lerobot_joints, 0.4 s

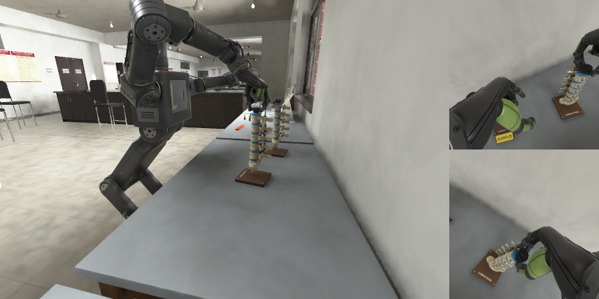R joints 137 36 -121 114 86 -68 81, 479 -138 291, -1 0 -100, 99 -10 -1, 28, tips 15 26 124, 24 69 125, 6 68 125, -10 43 56, -22 42 51. L joints 98 48 -77 121 76 -70 80, 455 73 291, -3 -41 -91, -100 8 0, 32, tips 15 -14 124, 15 -79 125, 7 -44 74, -10 -40 66, -22 -40 59. Torso joints 377. Base. Camera 565 -941 391, -24 92 -31, 97 25 -1
{"right_j1.pos": 136.7, "right_j2.pos": 36.4, "right_j3.pos": -120.8, "right_j4.pos": 114.2, "right_j5.pos": 86.5, "right_j6.pos": -67.5, "right_j7.pos": 81.3, "right_grip.pos": 29, "right_thumb_x.pos": 15.1, "right_thumb_y.pos": 25.6, "right_thumb_z.pos": 124.0, "right_index_x.pos": 23.8, "right_index_y.pos": 68.7, "right_index_z.pos": 125.3, "right_middle_x.pos": 5.8, "right_middle_y.pos": 67.8, "right_middle_z.pos": 124.7, "right_ring_x.pos": -10.0, "right_ring_y.pos": 43.1, "right_ring_z.pos": 55.9, "right_little_x.pos": -21.8, "right_little_y.pos": 42.1, "right_little_z.pos": 50.9, "left_j1.pos": 98.1, "left_j2.pos": 48.4, "left_j3.pos": -77.2, "left_j4.pos": 120.7, "left_j5.pos": 75.6, "left_j6.pos": -70.4, "left_j7.pos": 80.3, "left_grip.pos": 34, "left_thumb_x.pos": 15.2, "left_thumb_y.pos": -14.1, "left_thumb_z.pos": 124.0, "left_index_x.pos": 14.8, "left_index_y.pos": -79.1, "left_index_z.pos": 125.3, "left_middle_x.pos": 6.6, "left_middle_y.pos": -43.6, "left_middle_z.pos": 74.1, "left_ring_x.pos": -9.9, "left_ring_y.pos": -39.9, "left_ring_z.pos": 65.9, "left_little_x.pos": -21.8, "left_little_y.pos": -39.6, "left_little_z.pos": 59.2, "t1.pos": 377.1, "forward.pos": 0.0, "left.pos": 0.0, "turn_left.pos": 0.0}

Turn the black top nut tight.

{"right_j1.pos": 127.1, "right_j2.pos": 48.6, "right_j3.pos": -112.0, "right_j4.pos": 108.8, "right_j5.pos": 101.5, "right_j6.pos": -54.1, "right_j7.pos": 21.9, "right_grip.pos": 28, "right_thumb_x.pos": 14.6, "right_thumb_y.pos": 26.3, "right_thumb_z.pos": 123.8, "right_index_x.pos": 23.7, "right_index_y.pos": 67.9, "right_index_z.pos": 125.2, "right_middle_x.pos": 5.8, "right_middle_y.pos": 67.3, "right_middle_z.pos": 124.6, "right_ring_x.pos": -10.4, "right_ring_y.pos": 42.7, "right_ring_z.pos": 55.9, "right_little_x.pos": -21.4, "right_little_y.pos": 42.1, "right_little_z.pos": 50.8, "left_j1.pos": 98.1, "left_j2.pos": 48.4, "left_j3.pos": -77.3, "left_j4.pos": 120.7, "left_j5.pos": 75.6, "left_j6.pos": -70.5, "left_j7.pos": 80.2, "left_grip.pos": 34, "left_thumb_x.pos": 15.2, "left_thumb_y.pos": -13.8, "left_thumb_z.pos": 124.6, "left_index_x.pos": 14.8, "left_index_y.pos": -79.2, "left_index_z.pos": 125.3, "left_middle_x.pos": 6.7, "left_middle_y.pos": -43.6, "left_middle_z.pos": 74.3, "left_ring_x.pos": -9.9, "left_ring_y.pos": -40.3, "left_ring_z.pos": 65.6, "left_little_x.pos": -21.7, "left_little_y.pos": -39.6, "left_little_z.pos": 59.2, "t1.pos": 377.0, "forward.pos": -0.1, "left.pos": 0.0, "turn_left.pos": 0.0}
